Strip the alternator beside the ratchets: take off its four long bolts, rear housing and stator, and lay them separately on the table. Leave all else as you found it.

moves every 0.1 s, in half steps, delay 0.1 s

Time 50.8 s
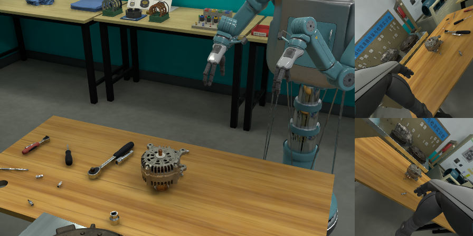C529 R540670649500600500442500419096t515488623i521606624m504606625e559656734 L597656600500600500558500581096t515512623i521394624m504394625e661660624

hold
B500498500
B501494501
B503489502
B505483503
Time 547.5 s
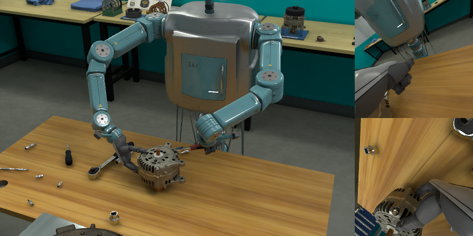C529 R470712559588500452499600498081t521499625i520595627m502594626e425641639 L531711559515599498522495402000t555400578i524457556m505460553e580645573

L448506586499406497500e578508502
Rt508556490 L430504583501398498500e557504504
L417506568501398498500e528498502
L414506549501408498500e499492497
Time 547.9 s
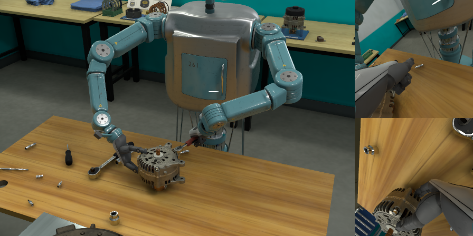C529 R470712559588500452499600498081t521499625i520595627m502594626e425641639 L521711575515599506575493434000t555400578i524457556m505460553e596646573

L418506531501418498500e476488496
L420508517501424498500e460490495
L425508506500430500500e452496498
Le471498500
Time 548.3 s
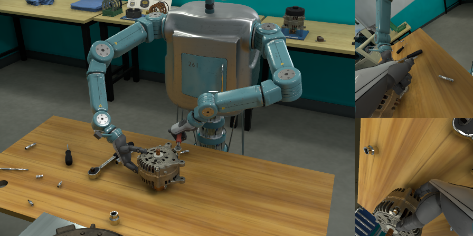C529 R470712559588500452499600498081t520499625i520595627m502594626e425641639 L503711583508599513599493492000t555400578i524457556m505460553e592643572

L516506498501516498500
L559506496502556496500
L576506486502574496500
L580504474503582497500e533530508
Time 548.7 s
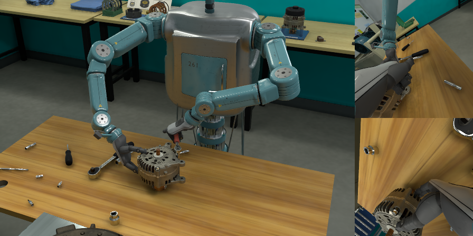C529 R470712559588500452499600498081t520499625i520595627m502594626e425641639 L503711583508599513599493492000t555400578i524457556m505460553e592642572

L584504459503590497500
L585504442505600498500
L577504427505604498500
L563502414506604496500
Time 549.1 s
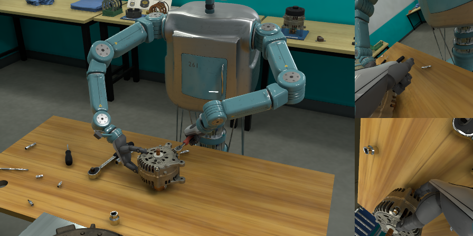C529 R470712559588500452499600498081t520499625i520595627m502594626e425641639 L521711575514599506576493435000t555400578i524457556m505460553e596646573

L543502414504594495500
L524502427503576497500
Rt508556490 L507500475503528497500e459492503
L491500531502474496500e529500498
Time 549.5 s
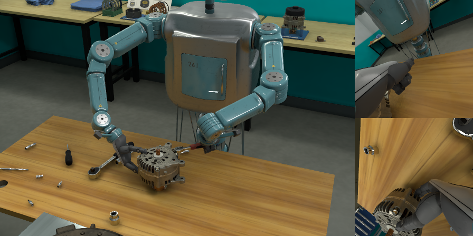C529 R470712559588500452499600498081t520499625i520595627m502594626e425641639 L531711558515599498522495403000t555400578i524457556m505460553e580646573

L473500569500432496500e576504497
L453502584499410497500e581506499
L434504584499400497500e566506504
L419504573501396498500e538502504
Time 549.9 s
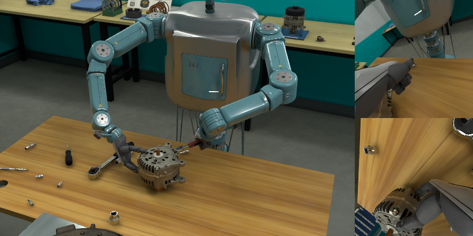C529 R470712559588500452499600498081t520499625i520595627m502594626e425641639 L526711570516599503557493418000t555400578i524457556m505460553e592646572

L414504554501404498500e507494499
L416504535501414498500e482490496
L416506521500420500500e463490494
L422506509500428500500
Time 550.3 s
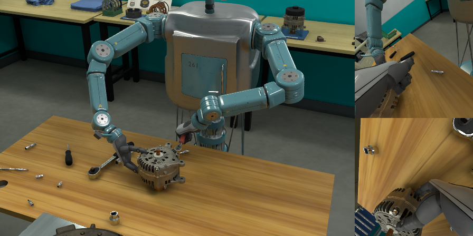C529 R470712559588500452499600498081t520499625i520595627m502594626e425641639 L509711582511599511596492474000t555400578i524457556m505460553e595645572

L447504500501452498500
L503504497501504498500
L551504494501550498500
L574502487503572499500
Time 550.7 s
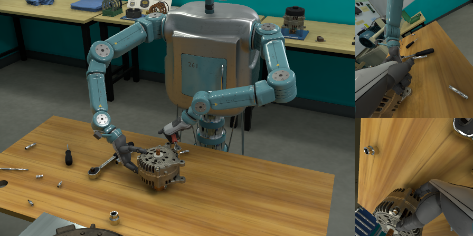C529 R470712559588500452499600498081t520499625i520595627m502594626e425641639 L499711584506599514600493505000t555400578i524457556m505460553e590644572

L576504477503578499500e532518508
L583502461503590497500e516526509
L588502441503602497500e489516504
L579502426505606498500e457502498
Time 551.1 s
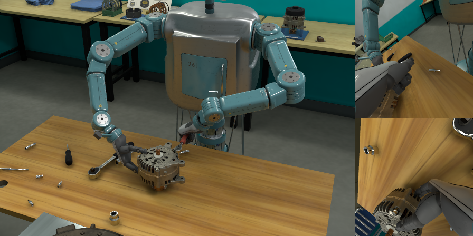C529 R470712559588500452499600498081t520499625i520595627m502594626e425641639 L516711579513599509588493453000t555400578i524457556m505460553e597647573

L564500412505606498500e422496498
L546500413506596496500e402486500
L526500424506580496500e394482507
L511500450503552497500
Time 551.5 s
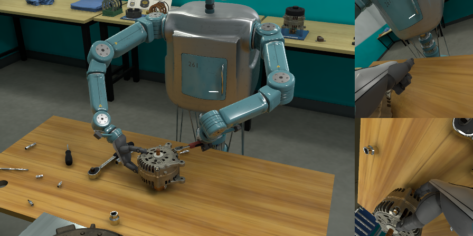C529 R470712559588500452499600498081t520499625i520595627m502594626e425641639 L530711563515599500534495406000t555400578i524457556m505460553e585646572

L504498477502524496500
hold
Rt507556490
hold
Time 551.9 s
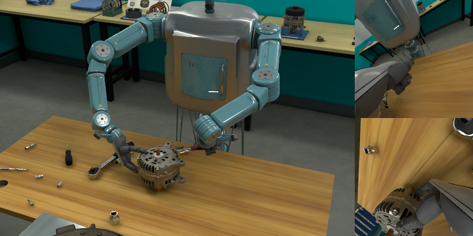C529 R470712559588500452499600498081t520499625i520595627m502594626e425641639 L531711556516599497512495401000t555400578i524457556m505460553e576645573

L498500510501492498500
L493500536501466498500
L481500562501440498500
L464502580498418499500e589506496
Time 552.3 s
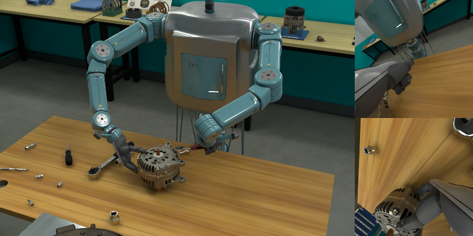C529 R470712559588500452499600498081t520499625i520595627m502594626e425641639 L531711559516599498522495403000t555400578i524457556m505460553e580645573

L444502586498404499500e579502500
Rt508556490 L425502580501396498500e552500501
L417502563501400498500e522496501
L414504545500410500500e495490498
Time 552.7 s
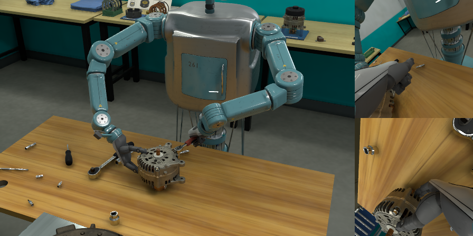C529 R470712559588500452499600498081t520499625i520595627m502594626e425641639 L520711576515599507578493437000t555400578i524457556m505460553e596646573

L415504528500418500500e473488497
L421504515502426501500e460490495
L429504503500434500500
L468504499501472498500
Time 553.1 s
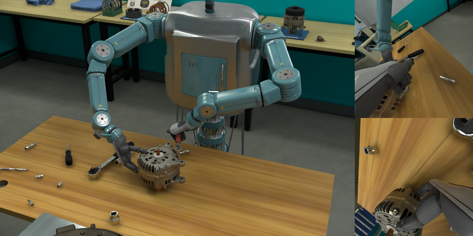C529 R470712559588500452499600498081t520499625i520595627m502594626e425641639 L503711583508599513600493494000t555400578i524457556m505460553e592643572

L524502500503524499500
L567502493503562499500
L577502484503576499500
L579502472503582499500e529528509
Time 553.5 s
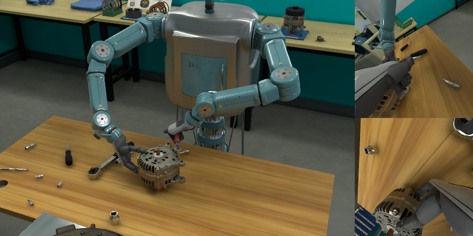C529 R470712559588500452499600498081t520499625i520595627m502594626e425641639 L504711583508599513599493489000t555400578i524457556m505460553e593643572

L583500456505592498500
L584502439505600498500
L574502424505604498500
L559502413505602498500
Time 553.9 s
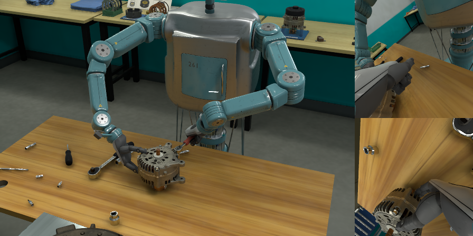C529 R470712559588500452499600498081t520499625i520595627m502594626e425641639 L522711575515599506573493432000t555400578i524457556m505460553e596647573

L540500417506590496500
L521500433506570496500
L504502486503518497500e471492502
L486502540501464498500
